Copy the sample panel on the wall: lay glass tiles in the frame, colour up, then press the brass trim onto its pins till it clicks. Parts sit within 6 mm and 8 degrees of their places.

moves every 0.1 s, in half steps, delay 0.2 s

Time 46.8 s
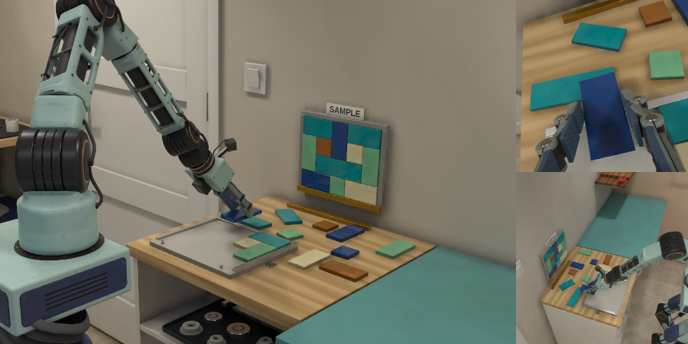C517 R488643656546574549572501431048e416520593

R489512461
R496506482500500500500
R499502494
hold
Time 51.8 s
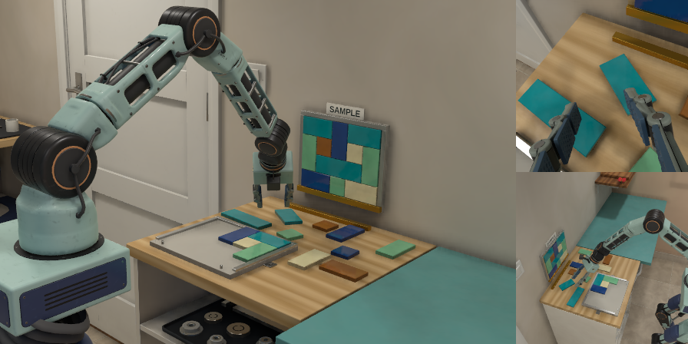C517 R512643673501575566600496503058e467528578

R537520545504478505500
R526516530503486501500
R513506519502494499500
hold
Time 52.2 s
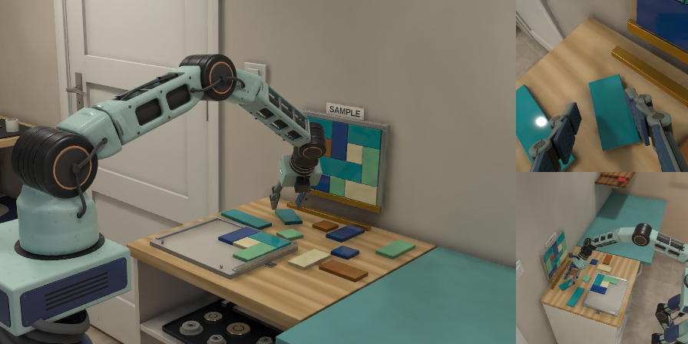C517 R521648683484575564597501523058e475551585

hold
hold
R501514502
R502528504502502499500
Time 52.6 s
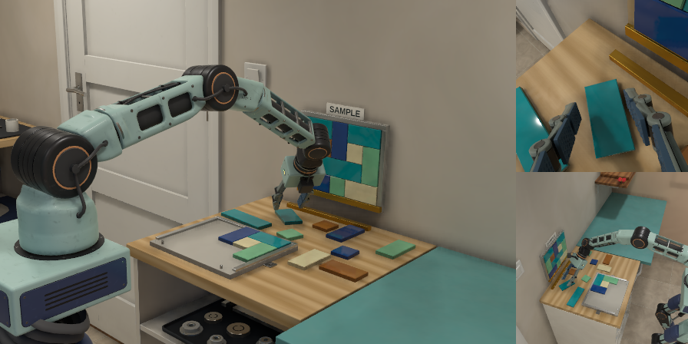C517 R522648685484575564597500525058e476556586

R501532502
R500522500
R500512500
hold
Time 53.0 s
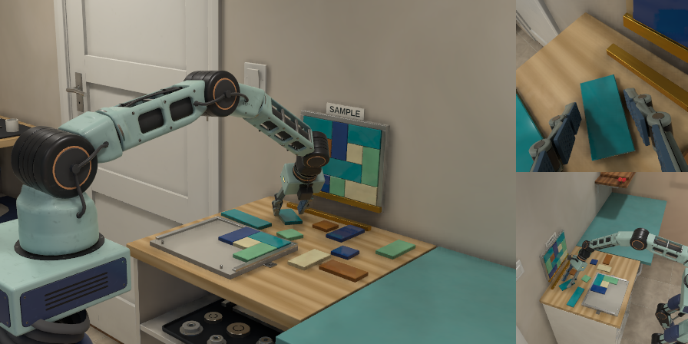C517 R522653685484575565597500524058e476559587

hold
hold
R500500500500500500460
R500500500500500500460
R500500500501500502460
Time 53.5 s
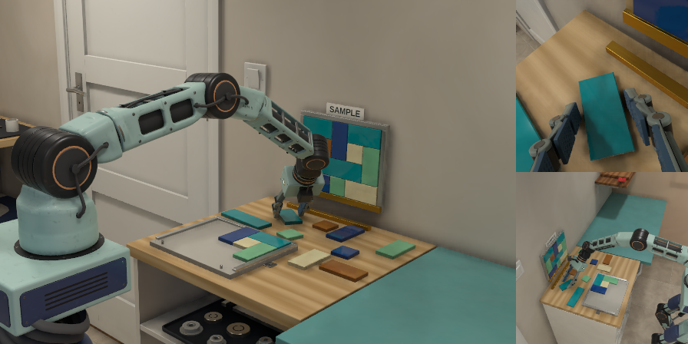C517 R522654685485575565597500524058e477560587

R500500500500500500460
R500500500500500500490
R500500500500500500490
R500494500500500500490
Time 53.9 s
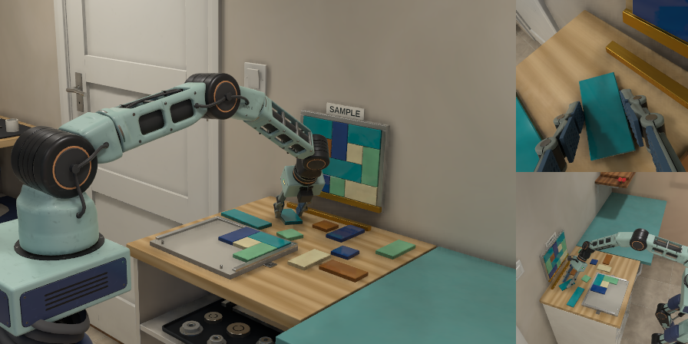C517 R522654685484575565597500524048e477560587

R497482499
R491464495502496499500
R479446487500490500500
R459448472501482502500
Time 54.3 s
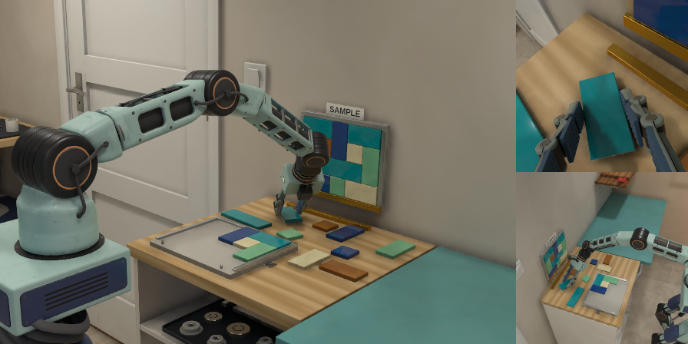C517 R522652685484574565597499524048e476558587

R430470454501470502500
R414492444500464500500
R408496440500460500500
R406498441501460502500
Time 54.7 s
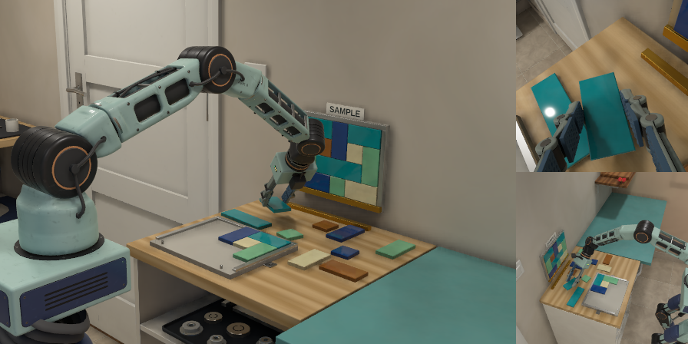C517 R511644678474574562592499540048e474547584

R408502440499462503500e495466483
R411508443498466501500
R419512446500472500500
R433514457501480502500
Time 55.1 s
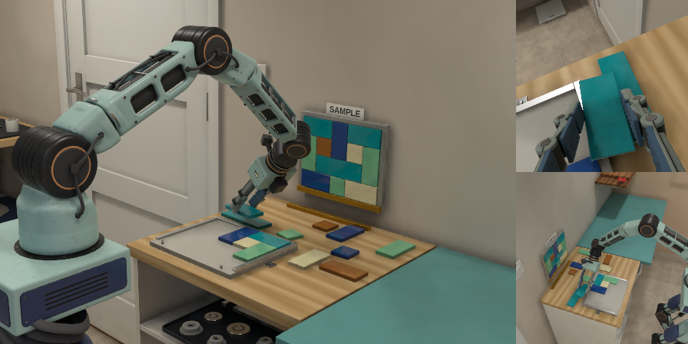C517 R491644665458574553578499563048e472537580

R454514470499488503500
R476510484498492501500
R490504493
hold
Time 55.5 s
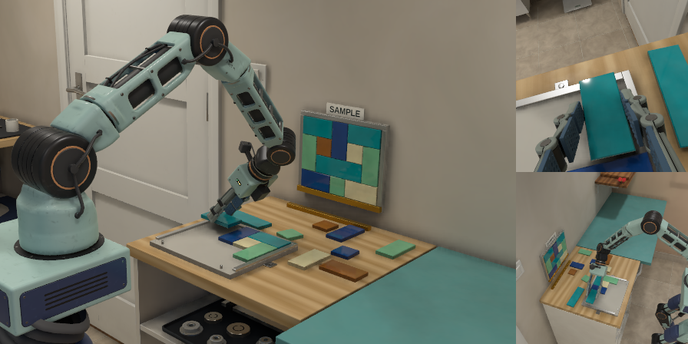C517 R479646656451574547569499572048e471532578

hold
hold
R502510499
R504520498498502501500
R504520498
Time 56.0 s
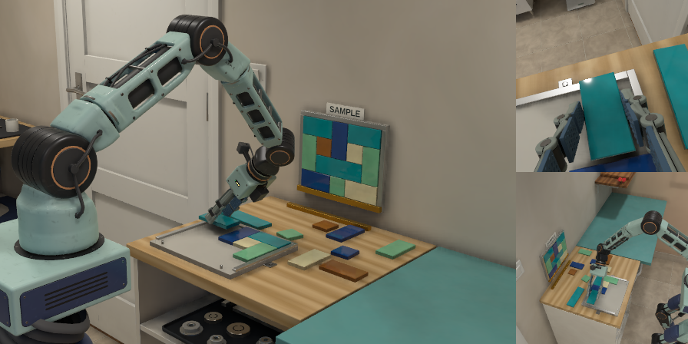C517 R478647656451574546568500573048e471532578

R504512498
R504508498499500498500
R502508499
R500506500
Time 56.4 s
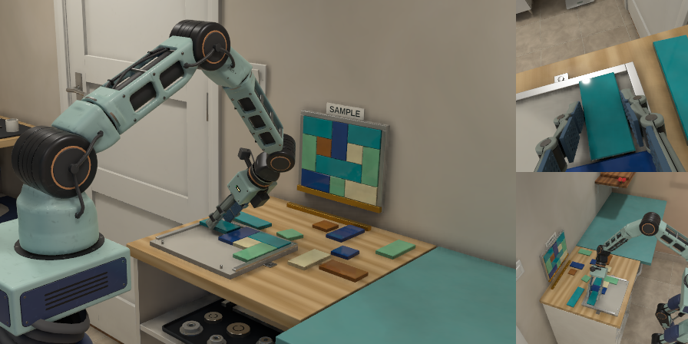C517 R479650655451574546569501573048e472534579

hold
hold
R502502499500500500510
R500502500500500500506
R500502500
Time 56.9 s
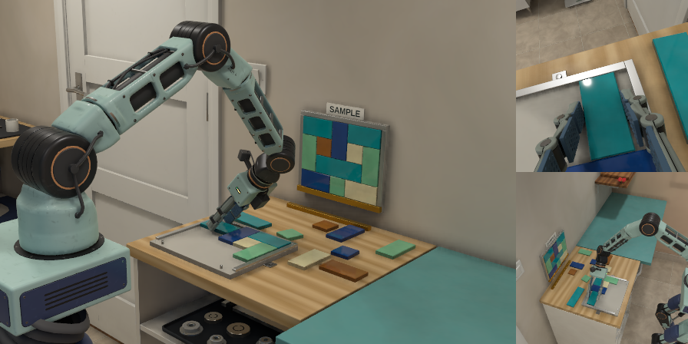C517 R479651655451575546569500573048e472535579

hold
R500498500505500496500
R497494499513500490500
R495490498519500483500
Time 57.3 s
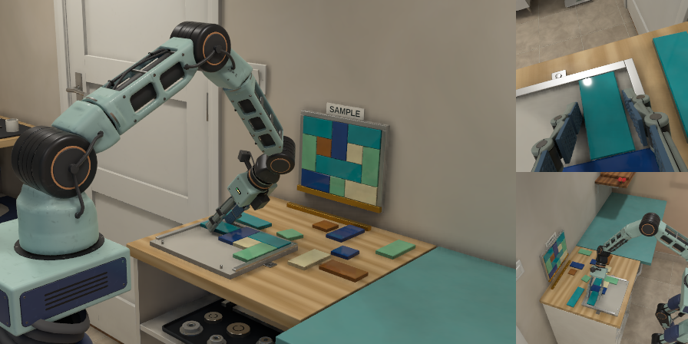C517 R479652655451575546569500573054e472535579

R497490497520500480500
R503494501513500485500
R511498510
R516500517502500499500
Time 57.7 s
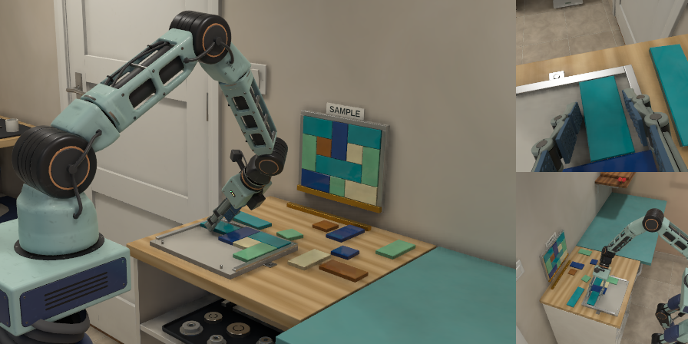C517 R478650655460573555568484572054e472529574

R514500518
R511500510
R504500505
R503500501
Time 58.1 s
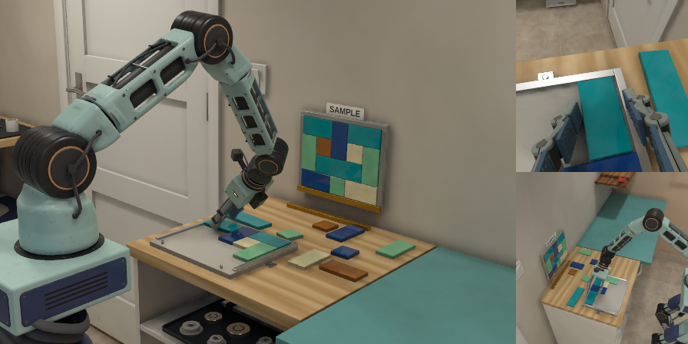C517 R481650657461573557567480571054e473530574

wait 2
R499500498500500500503
R498496495
R498488496500502500500
R505478498500506500500
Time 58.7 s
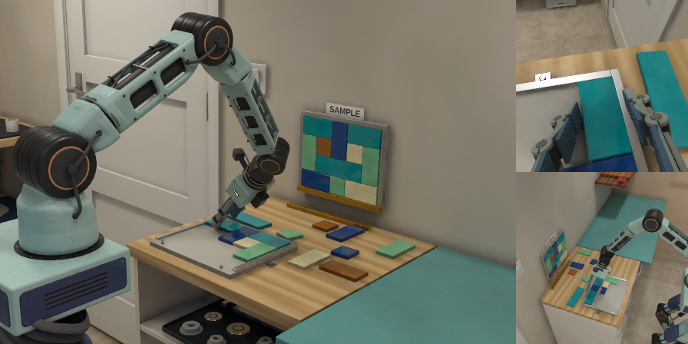C517 R481650658461573556567481572055e473531575

R527472492501518502500
R553470486500528504500
R572480479500532504500
R580494478500536504500
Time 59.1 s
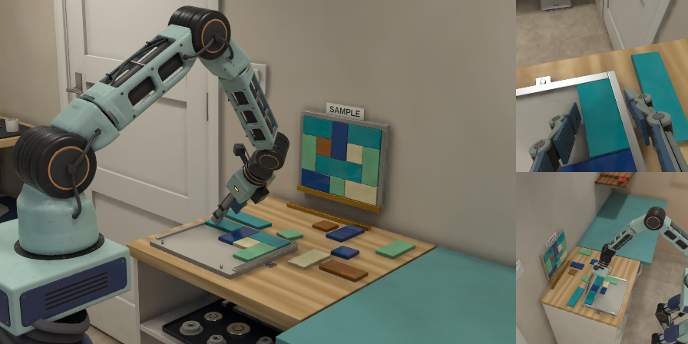C517 R482647658463573558570480569058e472527572

R584502478501536506500
R588500477500538504500
R584500478498536505500
R584500478498536505500
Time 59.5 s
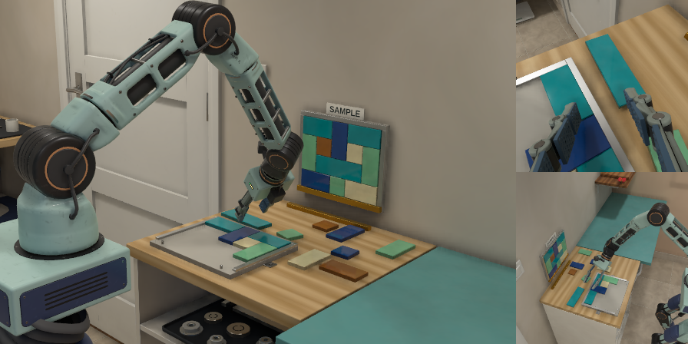C517 R501643653478571566587484546058e475525567

R586502477500538504500
R585500476500538504500
R585498476500538504500
R584500478500536504500
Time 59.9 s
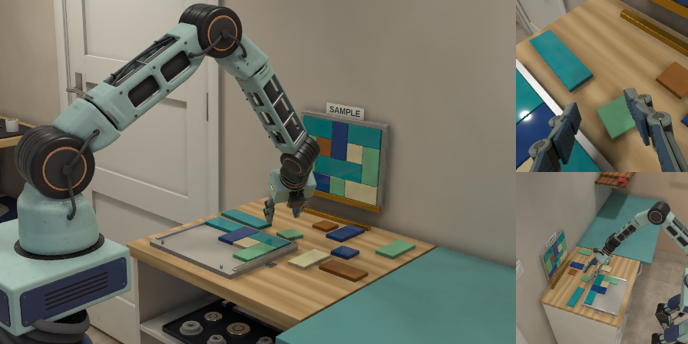C517 R519644648494572570597488521058e478526563

R585500476500536504500
R585500476500538504500
R585500476500538504500
R584500476500536504500
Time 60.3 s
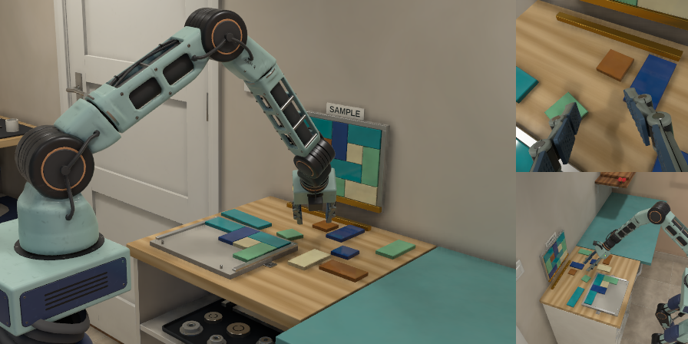C517 R538643643510572569599492493058e480528562

R584500476500538504500
R584502476500538504500
R584504476500536504500
R582510477498536505500
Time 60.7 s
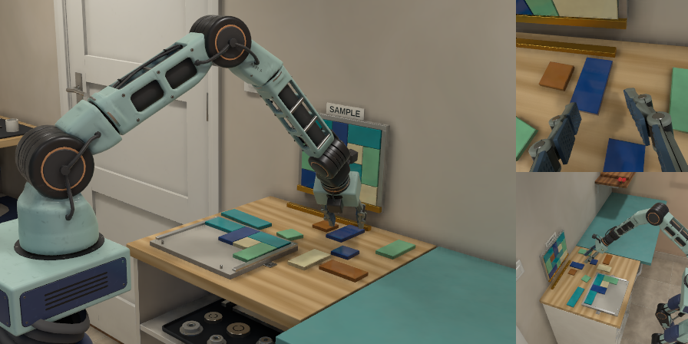C517 R557643637527573563594496465058e482531562

R580518478498538505500
R572524479499536503500
R555522482499528503500
R535514489500518500500
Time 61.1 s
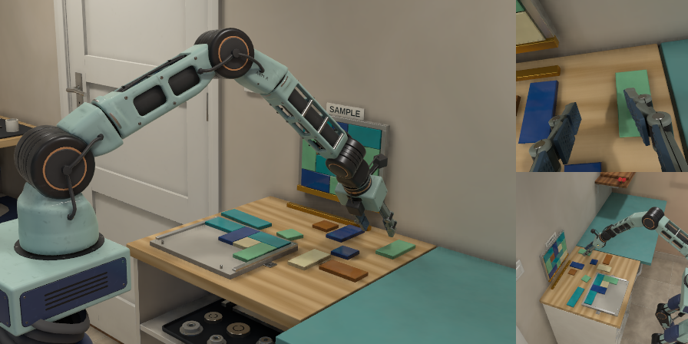C517 R574645632539574554581500441058e484538567

R518506496500510500500
R505502498
hold
hold
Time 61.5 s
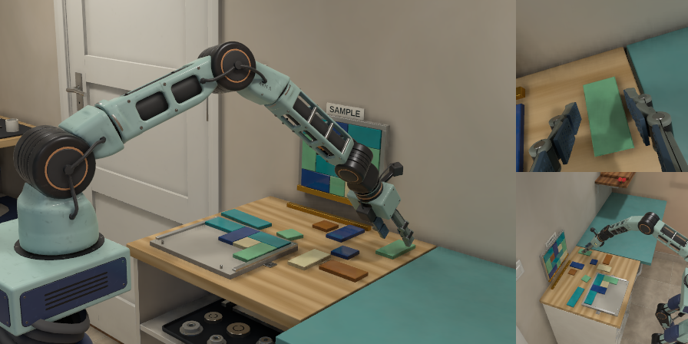C517 R583649630546575548571501430058e484544571

R500512504499498498500
R501524506
R502528504499498498500
R502520499
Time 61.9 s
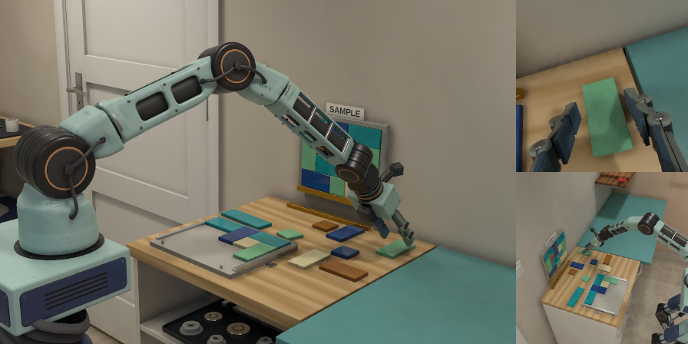C517 R583649630546575547571500430058e485545571

R499512498
hold
hold
hold
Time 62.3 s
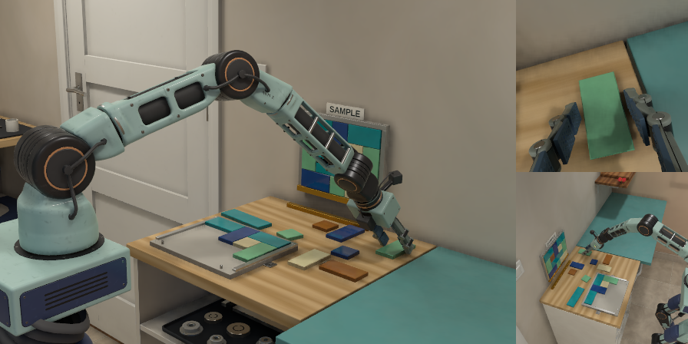C517 R583654630546575548572499431058e486548570

R500500500500500500460
R501500502500500500460
R501500502500500500460
R500500500500500500460
R500500500500500500490
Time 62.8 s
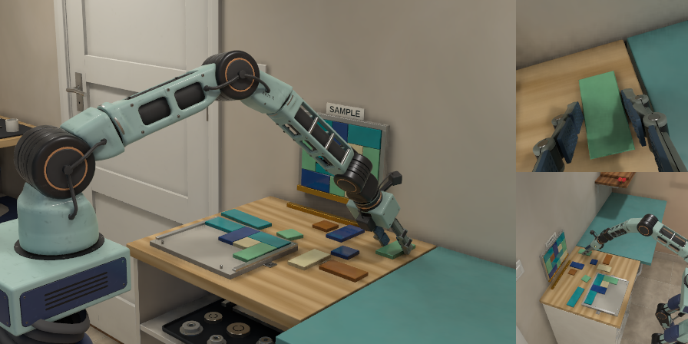C517 R583654631546575548572499431049e486548571

R500500500500500500490
R500494500500500500490
R497484499
R491466500
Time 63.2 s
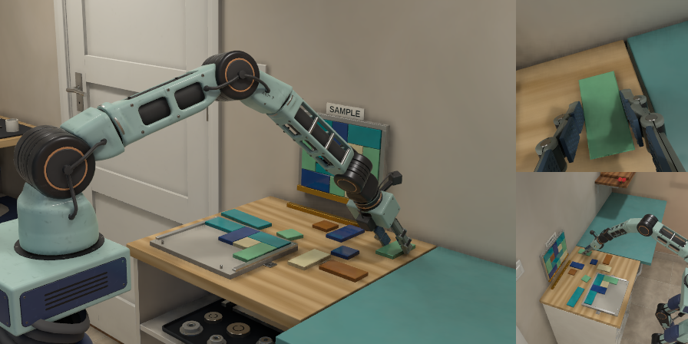C517 R583654631546575548572499431048e486548571

R479448503
R458446508
R424468512
R404488516
